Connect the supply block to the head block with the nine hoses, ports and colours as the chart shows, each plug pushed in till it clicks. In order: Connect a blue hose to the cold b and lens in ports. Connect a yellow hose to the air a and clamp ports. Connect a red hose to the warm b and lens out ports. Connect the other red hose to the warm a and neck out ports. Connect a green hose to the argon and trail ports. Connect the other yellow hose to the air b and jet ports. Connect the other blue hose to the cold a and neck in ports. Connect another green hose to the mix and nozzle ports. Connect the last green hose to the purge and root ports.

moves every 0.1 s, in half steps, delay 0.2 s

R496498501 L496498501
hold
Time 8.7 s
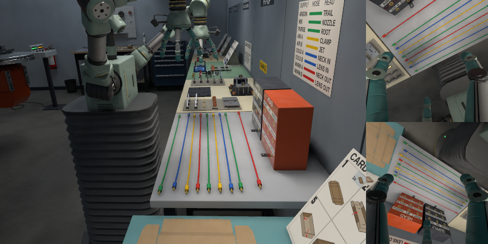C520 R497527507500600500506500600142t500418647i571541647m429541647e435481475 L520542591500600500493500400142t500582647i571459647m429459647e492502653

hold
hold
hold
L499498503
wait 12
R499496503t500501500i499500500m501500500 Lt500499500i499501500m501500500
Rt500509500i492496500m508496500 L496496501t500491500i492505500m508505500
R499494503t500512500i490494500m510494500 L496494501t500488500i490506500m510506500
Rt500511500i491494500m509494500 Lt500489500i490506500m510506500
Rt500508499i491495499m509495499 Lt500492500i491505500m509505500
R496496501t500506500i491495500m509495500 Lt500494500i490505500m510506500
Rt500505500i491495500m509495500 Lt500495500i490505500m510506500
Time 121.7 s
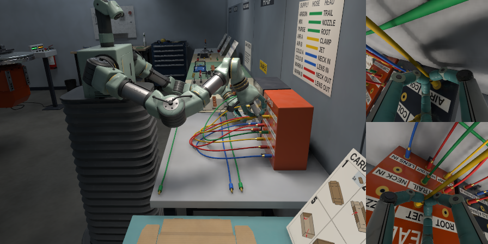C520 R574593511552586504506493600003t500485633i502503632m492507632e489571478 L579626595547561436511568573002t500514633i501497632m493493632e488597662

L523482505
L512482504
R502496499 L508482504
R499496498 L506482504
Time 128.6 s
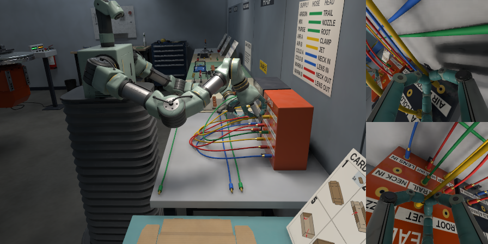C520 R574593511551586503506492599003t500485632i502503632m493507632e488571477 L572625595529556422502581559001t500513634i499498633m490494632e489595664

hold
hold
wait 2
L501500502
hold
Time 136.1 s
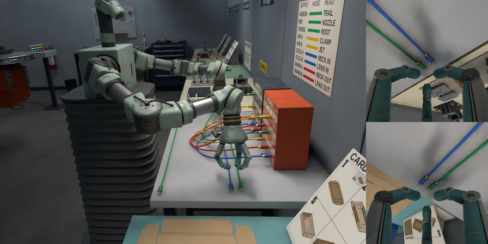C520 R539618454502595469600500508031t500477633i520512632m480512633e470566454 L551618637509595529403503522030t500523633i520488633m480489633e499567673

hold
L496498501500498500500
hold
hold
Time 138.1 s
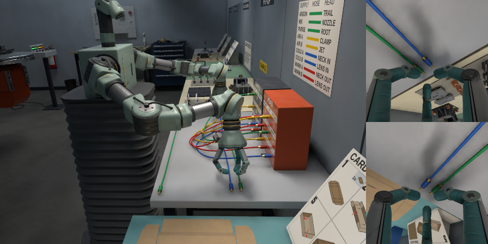C520 R538622454501595469600500503031t500477633i520512632m480512633e469568454 L550622637505595530402500518030t500523633i520488633m480489633e499569671

R496544506t500511500i490494500m510494500 L497544497t500488500i489506500m511506500
R497530503t500504500i496498500m504498500 L496532499t500496500i495503500m505503500
R496520501t500503500i496498500m505497500 L497520499t500497500i495503500m505503500
R497514503t500498500i496497500m500499500 L496514501t500501499i495503499m501501499
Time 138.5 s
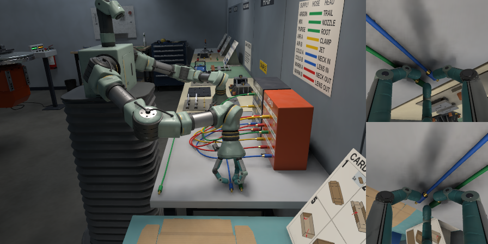C520 R537632455500595470600500502024t500481633i517510632m483510633e468573456 L550632636505595531401500517023t500519633i517490633m483490633e498576669

Ri497498501 Lt500497498i495503497m506504496
R497510499 L497510503t500496498i496504497
Ri498497501 Li497503497m506504496
Ri498497501 Lt500495498i497503498m506505496
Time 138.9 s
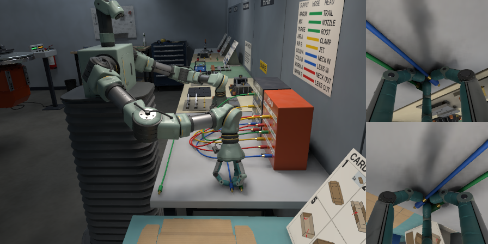C520 R537634456502596471600499503015t500482633i511507632m486508633e468574456 L550634635506595530401500517013t500517632i509493632m487492633e497577668

Ri498498501 Lt500494497i497503498
Ri497498501 Lt500494497i497503498m505506496
Ri498498501 L498504505t500493496i497503498m505507495
Ri498498501
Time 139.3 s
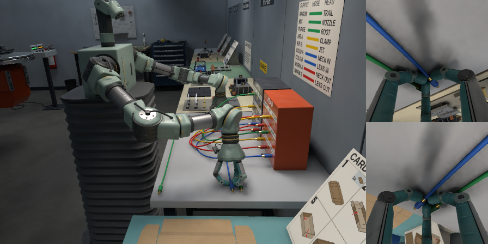C520 R538634456502596471600499503013t500482633i508505631m486507633e468575456 L550635635506595530401501517007t500516632i506495629m492492631e497578668

Ri498497501 Lt500492495i496504497m507507494
Ri498497501 Lt500491495i495505497m507508494
Ri497497501
Rt500504498i498497498m505498497 Lt500490494i493505495m508509493
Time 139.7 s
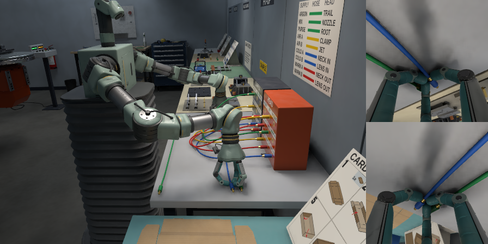C520 R538634456502596471600499503011t500482633i505504632m486507633e468575456 L550635635506595529401501517007t500516632i506495629m492492631e497578668

Rt500511494i490493490m514493490 Li492506494m509509492
Rt500518489i483489481m521489482 Lt500489494m510510492
R495504498496500501500t500519487i482488479m520488481 Lt500489493i491506493m510510491
R493496498492500503500i481488480m519487482 L497496503506500500500
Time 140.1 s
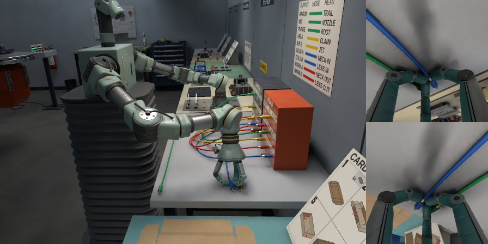C520 R538634456502596471600499503006t500483632i502503631m489507631e468575456 L550635635506595529401501517006t500515632i506496629m493492631e497578668

R494486500488500502500 L496484501511500500500t500487492i489507492m512511490
R495470504482500502500t500517488 L496470499517500500500i489508491m512512489
R496456508480500503500i481487480 L497456497521500499500t500486491i488508490m513512488
R498450507479500501500t500517488m517487483 L496452495521500499500t500485490i487508488m513512488
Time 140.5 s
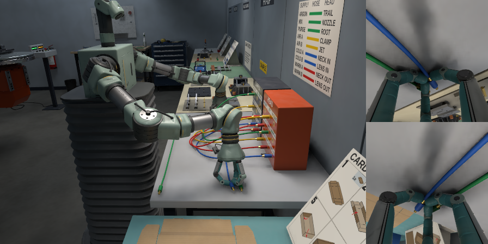C520 R537634456501595469600500503003t500485631i502503630m493507630e469575456 L550634635506595531401500517005t500515632i506496630m494492631e498577668

R498456507482500502500t500514491i484489485m514489488 L496458495518500498500t500486491i487508490m512512489
Rt500513493i486490488m512490490 L497472497
Rt500513492i486490487 Li487508489m512512488
Lt500485490
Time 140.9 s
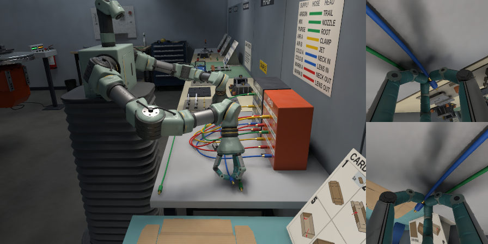C520 R537628456500591459600501503003t500485632i503503631m493507630e470572457 L550628635506591540401499517004t500514633i506496630m495492631e501572665

R497494503i485489486m513490488 Lm513512488
hold
hold
Li486509488
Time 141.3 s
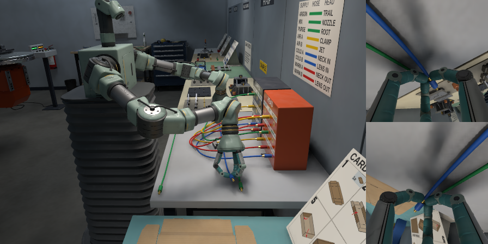C520 R538627456500590457600502502003t500485632i503503631m493507631e471571457 L550627634506590543401499517004t500514633i506496631m495492631e502570664

hold
L498496501
Lm513512487
R494488502499504498500 L492488501500498500500
R489474504499508498500 L485474499502492499500
R469460509499514498500 L466460499502488499500
R445450511499516498500 L442450499501484497500e505450521
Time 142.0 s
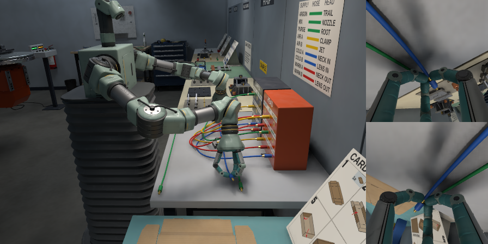C520 R537626457500590457600501502003t500485632i502503632m493507631e471571457 L550626634506590543401499516004t500514634i506496631m495492631e502570664

R415454513499516498500 L412454504499486498500e497448539
R388466512t500514491i484489485 L386464507t500484489i485509487m514513486e488452551
R371478512t500516489i482488482m516488485 L368478511498494501500t500482487i483510484m516514483e483460553
R358486512t500518488i481487480m517487483 L358486512t500481486i482511482m518515481e480464552
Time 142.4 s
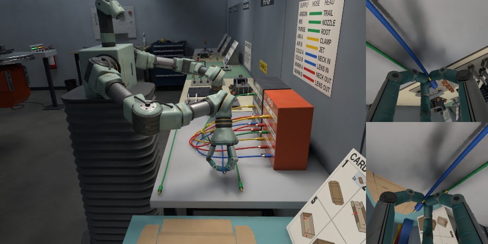C520 R530620458498590456600500494003t500485632i502503632m493507631e469567453 L542620634504590544400500510004t500514634i506496631m495492631e503563668

R356488513503500501500t500518487i480486478m518487481 L355490511t500480485i481512481m519516480e481466547
R354490513 L353490512499498503500e482470540
R354492513t500518487 L353490512499500503500e484476533
R356490513503498501500 L355488511499502503500i480512480e490470525
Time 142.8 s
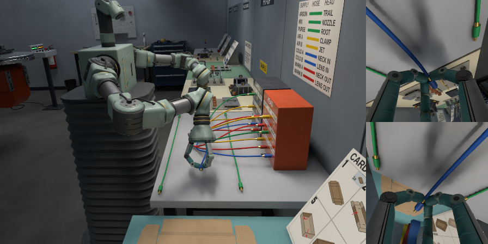C520 R510618460498590457600499493003t500485632i502503631m493507631e457562444 L522618635504590543400501508003t500513634i506496631m496492631e500557676

R397486513501488502500 L397482503501512502500e502462506
R462482513498474501500 L462472490503526501500
R532478512496460501500 L529466475503540501500
R581476512496452499500t500517488i481487481m516488484 L577462466503548501500
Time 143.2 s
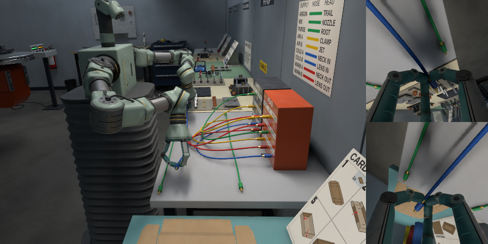C520 R490617461499590457600499496003t500485632i502503631m493507631e443558437 L502616636505590543401500511003t500513634i506496631m496492632e498552680

R606474511496450499500t500513491i485489486m513490488 L601460462504550501500t500483488i484510485m515513485
R613474513496448499500 L607458462504552499500t500485489i486509487m513513487
R612474516496448499500e550534527 L607456460503552497500
R608474517497446497500t500514491 L604454457503554497500e514508474
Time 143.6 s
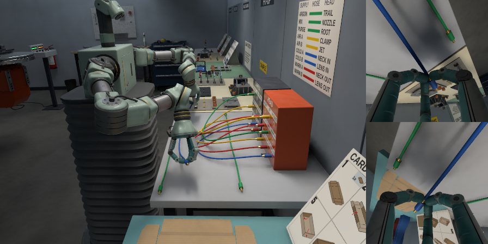C520 R502614463509590456598500519003t500485633i502503632m493507631e446559438 L513611631514590542406499533003t500513634i506496631m496492632e501548677

R602474519499446496500 L598454455501554497500e513510472
R601476522499446496500 L597454451501554496500e513508472
R597478523499446496500t500515490i483488483m515489486 L591454446499554496500
R594480526501446496500i484489484m514489487 L588454443499554496500
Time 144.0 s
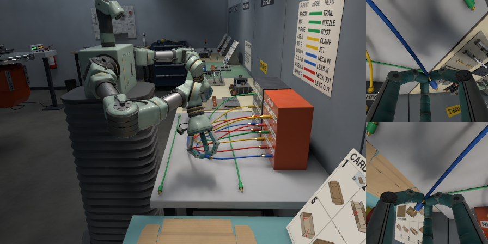C520 R518611465521589459589500545003t500485633i502503632m493507631e453563442 L529605624526589538418499558003t500514634i505496631m496492632e503548672

R590480527501446496500 L582452439497554497500t500483487i484510484m515514484
R587480531502446495500t500516489i482488482m516488485 L578452438496554495500t500484488i485509486m514513485
R584480534502446495500t500518487i480487479m518487482 L575452435494554496500t500482487i483510484m516514483
R582482535504446494500t500516489i482488482m516488485 L570454433495552498500t500481485i481511481m518515480e510554452
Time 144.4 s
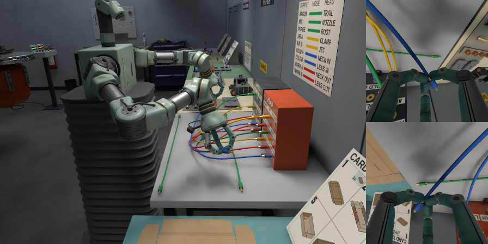C520 R533608469532589467574498567003t500485633i502503632m493507631e458567446 L543598615536589528437501578003t500514634i505496631m496492632e505550668

R576484541506446498500t500515490i483488483m515489486 L565458426494552500500t500480484i480512480m519516479
R571486545506446500500t500514491i485489486m513490488 L557464422492550503500
R563488552506448504500 L548474415491548505500
R555492559506448506500 L538480410490548508500
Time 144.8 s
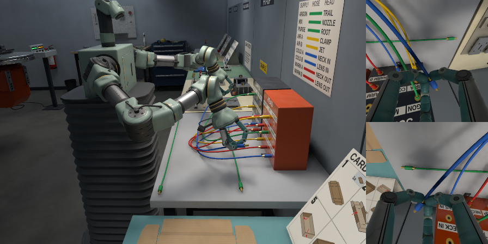C520 R546606474541589480553495585003t500485633i502503632m493507631e463570450 L554592605543589515460504592003t500513634i505496631m496492632e507557661

R549492566510448509500 L530488405489546510500t500482486i482511482m517515482
R543496568510450511500 L525496402489544512500t500484488i485509486m514513485
R539500563508456512500 L523514409489538512500t500485489i486509487m513513487e505538413
R534508554505464509500 L523538422491530510500
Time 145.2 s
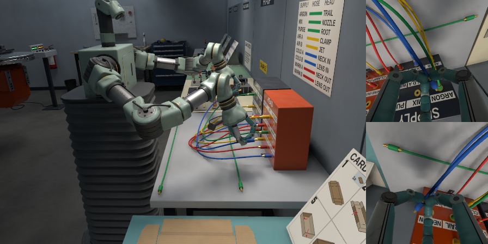C520 R555606483541591494529493596003t500485633i502503632m493507631e469571455 L561589591540592500483507598003t500513634i505496631m496493632e509561651

R529514539504476505500 L522562443494520506500t500484488i485509486m514513485
R521518524503486503500 L521574465t500482487i483510484m516514483
R517518513 L519578483498506501500t500480485i481511481m518515480
R513518506 L518578490t500480484i480512480m519516479
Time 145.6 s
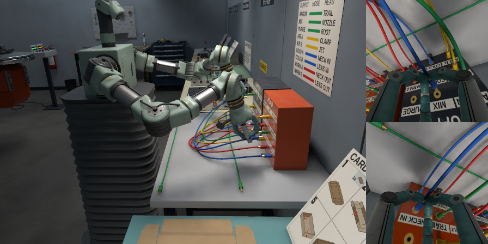C520 R560607491536593504511491599003t500485633i502503632m493507631e476571461 L565595578534594491498511599003t500514634i505496631m496492632e509567639

R510516503 L517570494t500483488i484510485m515514485
R507514502 L513560495t500485489i486509487m513513487
R505510502 L510542499
L504524501
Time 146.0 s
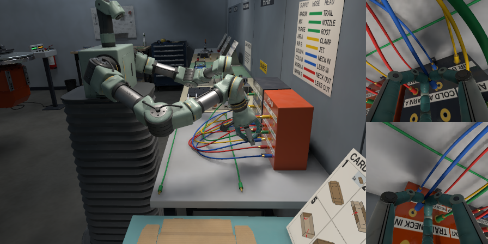C520 R562610492535593506509490599003t500485633i502503632m493507631e477573464 L568607576534594490499511599003t500513634i505496631m496492632e507575635

hold
hold
hold
hold
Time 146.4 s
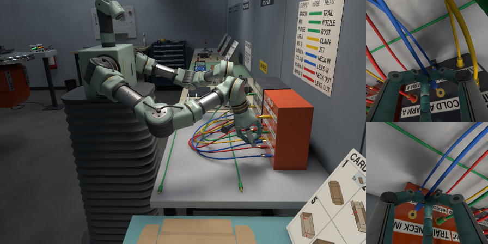C520 R563612492536593506509490599003t500485633i502503632m493507631e478574465 L569611576534594490500511599003t500514634i505496631m496492632e506577634

R508494504i485489485 L506494504
R518492502 L515492507
R527492503 L524492507
R529496503 L527494503
R527498503 L523498500
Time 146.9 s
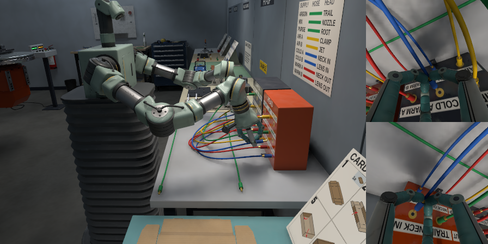C520 R565612492536593506509490599003t500485633i502503632m493507631e479574465 L570611576534594490500511599003t500514634i505496631m496492632e506577634

R522500503 L520500497
R518500502 L516500498
R514498504499500498500 L515498499
R510494503498500494500 L511494500498498494500
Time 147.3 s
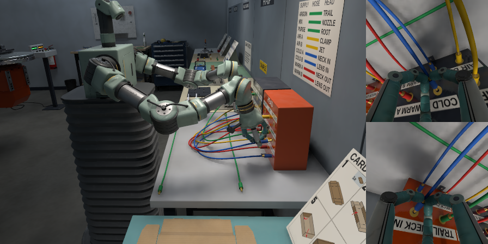C520 R569612492535593506509490599003t500485633i502503632m493507631e482573469 L574611576534594490499511599003t500514634i505496631m496492632e507575632

R506488500497500491500 L505490502499496490500
R506482498497500486500t500516490i483488483m515488486 L503488503497494484500
R506480498497500484500t500517488i481487480m517487483 L503486503496494482500
R510482499498500482500t500519486i479486477m519486480 L505486502496494478500
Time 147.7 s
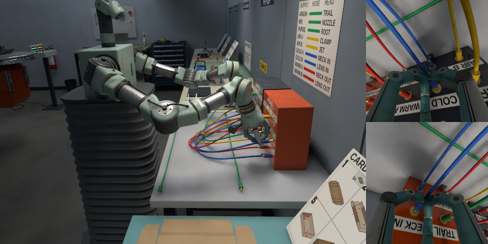C520 R570612492538593505509491599003t500485633i502503632m493507631e482573470 L576611576536593490499512599003t500514634i506496631m496493632e507575630

R511484500497500480500 L508488504496494478500t500482487i483510485m515514484
R513488500498500477500 L510490503497496473500t500480485i482511482m517515482
R515490499498500475500m519486481 L514492504497496473500t500479483i480512480m519516479
R525490500499500479500 L522494501
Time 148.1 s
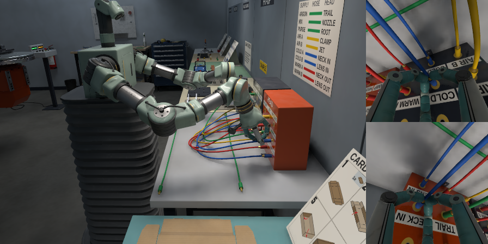C520 R571610491545589504508491599003t500485633i502503632m493507631e480574468 L577610576546588489497514599003t500514635i506497631m496493632e506577633

R534490499 L530494502497498486500
R536490500 L532494501
hold
R525492500 L518496502
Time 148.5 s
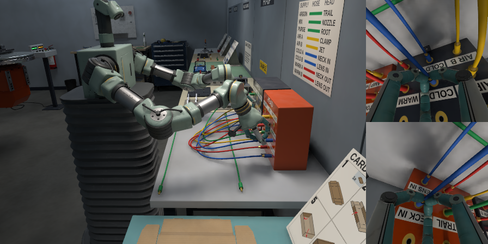C520 R573610491553585503508491599003t500486633i502503632m493507631e478577467 L579609575554584489497515599003t500514635i506497631m497493632e505580634

R522492501 L513494502
R513492502 L505494502
R505492502 L497494503501500497500
R501492502 L492494503
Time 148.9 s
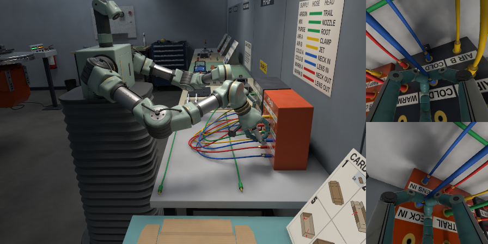C520 R573610491553585503508491599003t500486633i502503632m493507631e479577468 L579609576554583489497515599003t500514635i506497631m497493631e505580634

R499492503 L491494503
R499492503
Lt500478482
R499492503499500498500
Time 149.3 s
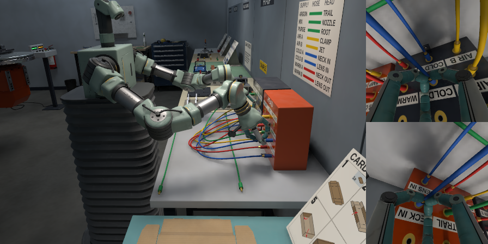C520 R573610491553585503508491599003t500486633i502503632m493507631e478577466 L579609576555583489497515599003t500514635i506497631m497493632e505580635

hold
hold
Li479512479
Ri480486478 Lt500479483i480512480m519515479
